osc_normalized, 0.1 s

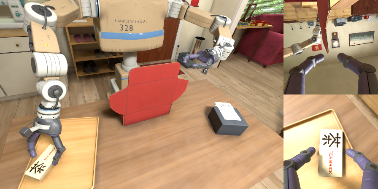R 579 -505 859, 38 -31 -87, -63 -78 0, 65, tips 0 -41 146, 0 41 147. L 515 62 1099, 21 -98 -5, 98 21 6, 28, tips 0 23 146, 0 -22 146. Base. Camera 908 -340 1353, -68 36 -64, 39 92 9

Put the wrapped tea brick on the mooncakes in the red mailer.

[-0.003, 0.000, -0.029, 0.000, 0.000, 0.000, 0.11, 0.000, 0.012, 0.000, 0.000, -0.011, 0.000, 0.000, 0.000, 0.000, 0.000, 0.000, 0.000, 0.55, 0.000, 0.000, 0.000, 0.000, 0.000, 0.000, 0.000, 0.000, 0.000]
